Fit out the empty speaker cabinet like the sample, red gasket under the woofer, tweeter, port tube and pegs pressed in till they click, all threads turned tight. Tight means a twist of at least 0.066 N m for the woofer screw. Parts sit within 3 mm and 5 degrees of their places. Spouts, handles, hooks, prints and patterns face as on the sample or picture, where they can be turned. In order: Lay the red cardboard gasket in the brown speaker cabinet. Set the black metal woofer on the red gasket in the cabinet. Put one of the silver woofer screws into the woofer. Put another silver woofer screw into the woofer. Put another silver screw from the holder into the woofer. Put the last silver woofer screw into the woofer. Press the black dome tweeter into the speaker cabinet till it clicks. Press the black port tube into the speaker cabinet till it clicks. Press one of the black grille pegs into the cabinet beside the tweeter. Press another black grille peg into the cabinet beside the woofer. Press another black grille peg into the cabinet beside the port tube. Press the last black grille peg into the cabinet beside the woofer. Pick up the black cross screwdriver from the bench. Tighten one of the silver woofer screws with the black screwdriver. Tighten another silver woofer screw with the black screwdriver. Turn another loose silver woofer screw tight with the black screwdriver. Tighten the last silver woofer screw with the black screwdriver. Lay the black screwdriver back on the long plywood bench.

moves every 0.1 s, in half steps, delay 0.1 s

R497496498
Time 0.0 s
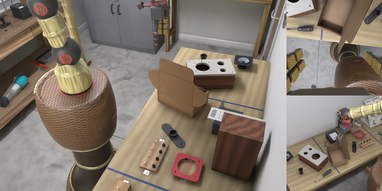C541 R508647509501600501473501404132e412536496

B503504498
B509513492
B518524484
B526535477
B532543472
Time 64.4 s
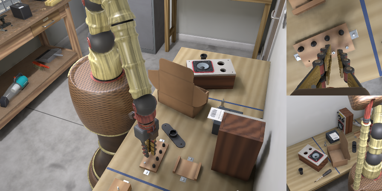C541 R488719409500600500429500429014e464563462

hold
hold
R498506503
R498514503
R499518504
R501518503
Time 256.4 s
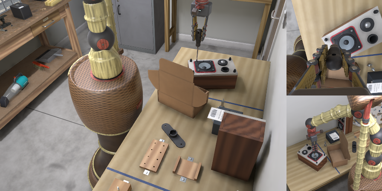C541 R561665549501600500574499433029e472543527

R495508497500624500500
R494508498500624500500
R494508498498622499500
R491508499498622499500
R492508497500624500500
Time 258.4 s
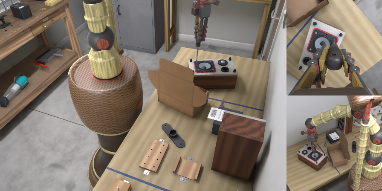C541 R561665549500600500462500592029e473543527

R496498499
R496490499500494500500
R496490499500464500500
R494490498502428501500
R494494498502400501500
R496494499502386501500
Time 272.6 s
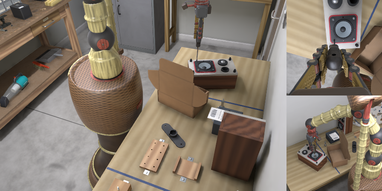C541 R560666549501600500472500404029e472543527

R494508498500624500500
R494508498500624500500
R494508498500624500500
R494508498500624500500
R494508498500624500500
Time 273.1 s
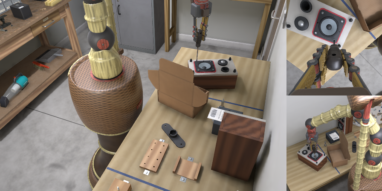C541 R561666549500600500401500484029e473543527

R496508499500624500500
R496508499500624500500
R494508498500622500500
R494508498501610498500
R494508498501594498500
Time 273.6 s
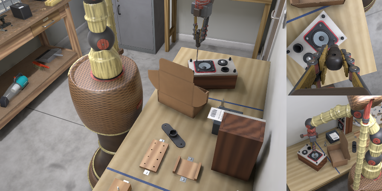C541 R561666549500600500439500580029e473543527

R494508498500558500500
hold
hold
hold
R494500498
R494492498500496500500
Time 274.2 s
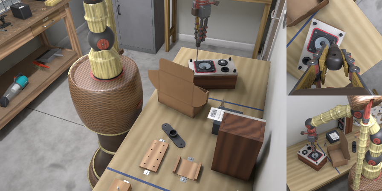C541 R561666549500600500461500592029e473543527

R496490499502464501500
R496492499502428501500
R496494499502400501500
R496496499500386500500
R496496499500380500500
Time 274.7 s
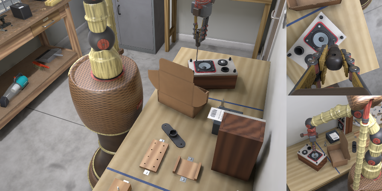C541 R560665549500600500417500556029e472543527

R496496499502380501500
R496496499502380501500
R497496498502378501500
R497496498500378500500
R497496498500378500500
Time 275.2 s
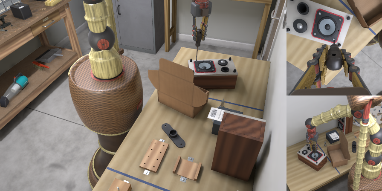C541 R560665549500600500413500450029e472543527

R494496498500378500500
R497496498502380501500
R497496498502380501500
R497498498500378500500
R497498498500378500500
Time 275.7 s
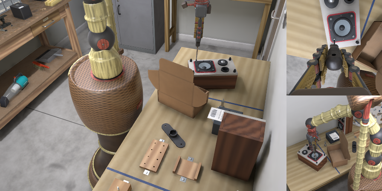C541 R560665549500600500507500400029e471543527

R497496498500378500500
R498496499500380500500
R498496499500380500500
R498496499501378503500
R498496499501380503500
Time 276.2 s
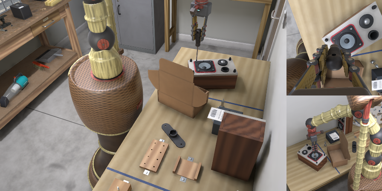C541 R560665548500600500593500463029e472543527

R498496499500392500500
R498498499501408498500
R497506498501444498500
R497512498500486500500
R496510499500534500500
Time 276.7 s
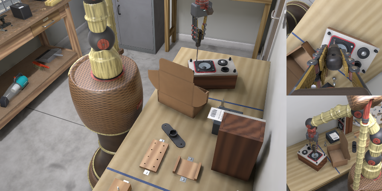C541 R560666548501600500593500538029e472543527

R496508499500574500500
R496510499500602500500
R496510499500616500500
R494510498500622500500
R494510498501624498500
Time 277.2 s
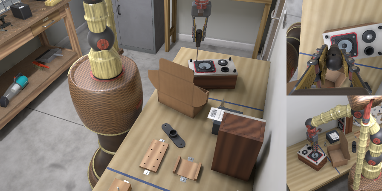C541 R561666549500600500592500461029e473543527

R494510498501624498500
R494510498500624500500
R494510498500624500500
R493510500500624500500
R493510500500624500500
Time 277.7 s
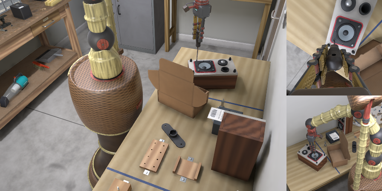C541 R560666549500600500505500400029e473543527

R493510500500624500500
R493510500500624500500
R494510498500624500500
R494510498500624500500
R496510499500624500500
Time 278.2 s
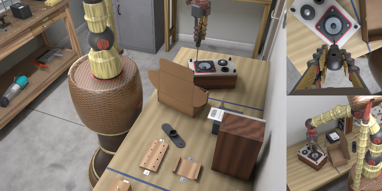C541 R561666549500600500412500452029e473543527

R496510499500624500500
R496510499500624500500
R494510498501624498500
R494510498501622498500
R494510498500612500500
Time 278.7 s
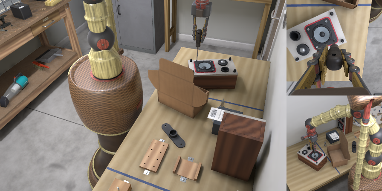C541 R561666549500600500419500558029e473544527

R494510498500594500500
R494510498500556500500
R494510498500522500500
hold
hold
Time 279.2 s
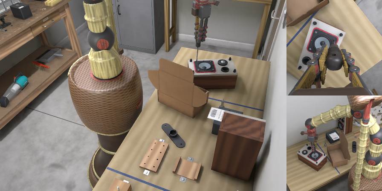C541 R561666549500600500461500592029e473544527

R494500498
R494494498502496501500
R494492498502464501500
R494492498502428501500
R493492500502400501500
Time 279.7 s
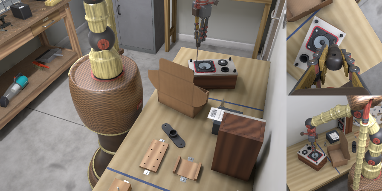C541 R561666549500600500438500579029e472543527

R494494501502386501500
R494496501502380501500
R497498501500378500500
R497498498500378500500
R497498498502380501500
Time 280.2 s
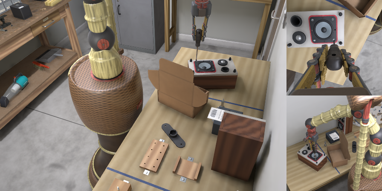C541 R560665549500600500402500481029e472543527

R495498497502380501500
R495498497500378500500
R494498498500378500500
R497498498499378502500
R497498498501378503500
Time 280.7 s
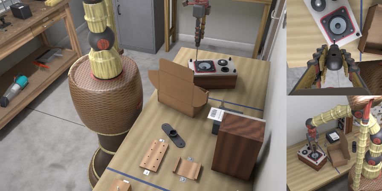C541 R560665549500600500474500403029e472543527

R498498496502380501500
R498498496502380501500
R497498498500378500500
R497498498500378500500
R498498499500378500500
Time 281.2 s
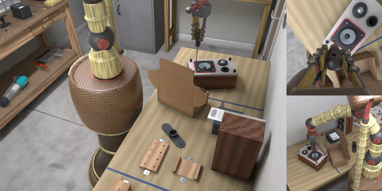C541 R560665548500600500576500435029e472543527

R499498497502380501500
R499498497502382501500
R498498499500390500500
R497498501500408500500
R497506501500446500500
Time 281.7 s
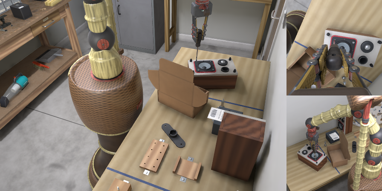C541 R560665548500600500595500530029e472543527

R496512499500486500500
R494510498500536500500
R495510497500576500500
R495510497499604502500
R495510497499618502500
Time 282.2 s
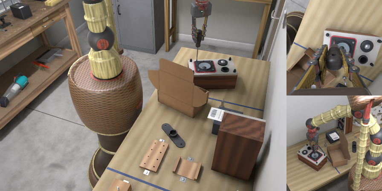C541 R560666548501600500600499492029e473543527

R494510498499624502500
R494510498498624499500
R493510500498624499500
R494510498500624500500
R494510498500624500500
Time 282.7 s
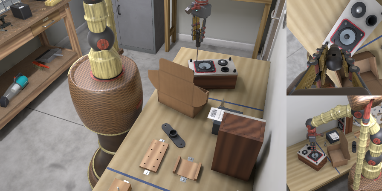C541 R560666548501600500536500407029e472543527

R496510499499622502500
R496510499499614502500
R494510498500598500500
R494510498500560500500
R494510498500524500500
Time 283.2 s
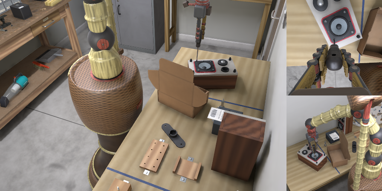C541 R561666549500600500451500413029e473544527

R494510498
hold
R494510498500508500500
R494510498500542500500
R496510499500580500500
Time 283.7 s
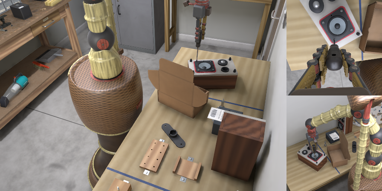C541 R560666549500600500440500420029e473544527

R496510499500608500500
R496510499500618500500
R494510498500614500500
R494510498500602500500
R494510498500564500500
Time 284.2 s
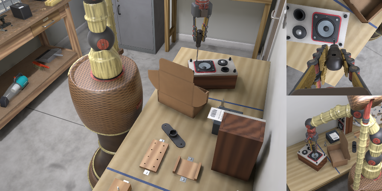C541 R561666549500600500400500504029e473544527

R494510498500526500500
hold
hold
R494506498500498500500
R494502498500494500500
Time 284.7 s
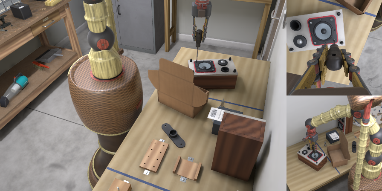C541 R561666549500600500401500513029e473544527

R494492498500494500500
R497480498502492501500
R498472499502464501500
R501474498500430500500
R504482498500410500500
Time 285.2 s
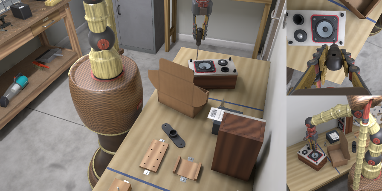C541 R561662549500600500401500484029e471543527

R508486498500402500500
R514488497502400501500
R514488497500398500500
R514490497500398500500
R511490498500398500500
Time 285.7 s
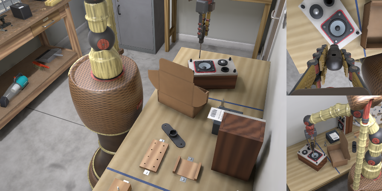C541 R565660548500600500454500411029e473543527

R513490499500398500500
R513490499500398500500
R514494497500398500500
R514494497502398501500
R514494497502398501500
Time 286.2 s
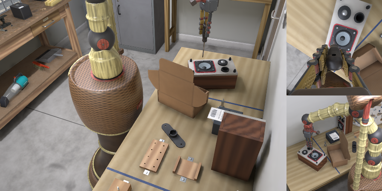C541 R569659548500600500545500411029e477544527

R514494500500398500500
R513496499500398500500
R513496499500398500500
R514498497501400498500
R514498497501400498500
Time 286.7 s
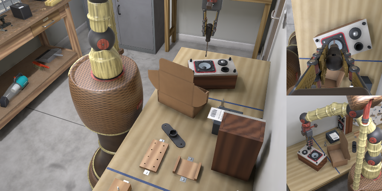C541 R574659548500600500599500483029e480545528

R514500497500398500500
R514500497500398500500
R514502497502398501500
R512502496502398501500
R509506497500398500500
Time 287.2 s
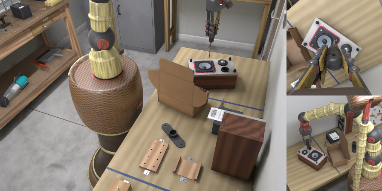C541 R578660548500600500571500570029e484547528

R508508498501400498500
R504508498501408498500
R501508498500420500500
R498504499500452500500
R498498499500482500500
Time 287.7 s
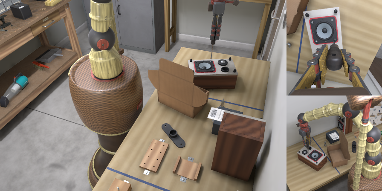C541 R580663547500600500505500600029e487548529

hold
hold
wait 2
R496504499
R496512502
R496514502
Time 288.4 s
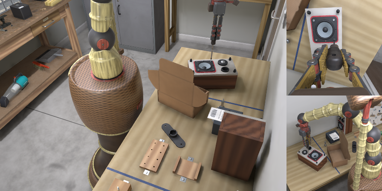C541 R580664547500600500504500600029e487549529

R497510501500504500500
R497508498502528501500
R495508497500556500500
R495508497500588500500
R494508498500610500500
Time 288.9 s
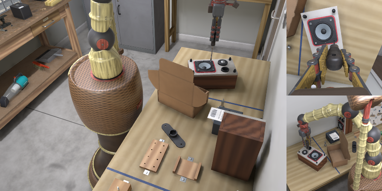C541 R580665548500600500532500595029e488549529

R495508497500620500500
R494508498500622500500
R494508498500624500500
R494508498498624499500
R492508497498622499500
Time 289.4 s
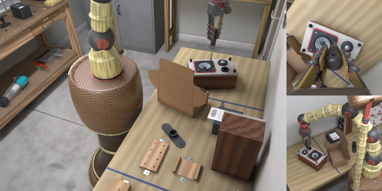C541 R580665547500600500599500514029e488549529

R492508497500622500500
R492508497500622500500
R494508498500622500500
R493508500500622500500
R493508500498624499500
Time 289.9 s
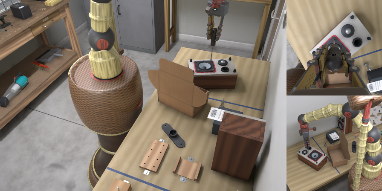C541 R580665547500600500557500418029e488549529

R493508500498624499500
R494508498500622500500
R494508498500622500500
R496508499500622500500
R496508499500622500500
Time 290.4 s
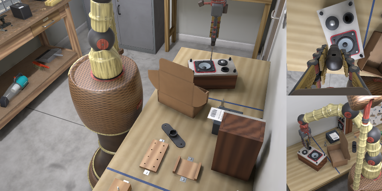C541 R580665548500600500450500413029e488549529

R496508499500624500500
R494508498500624500500
R494508498501622498500
R494508498500622500500
R496508499500624500500
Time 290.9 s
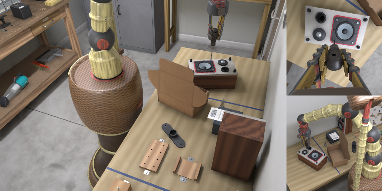C541 R580665548500600500400500507029e488549529

R497508498500624500500
R497508498500618500500
R495508497500600500500
R494508498500578500500
R494508498500544500500
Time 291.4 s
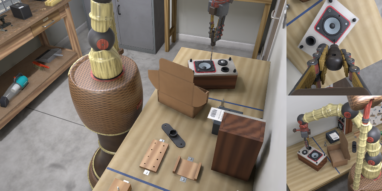C541 R581665548500600500453500588029e488549529

R494508498500516500500
hold
hold
R496500499
R496492499500494500500
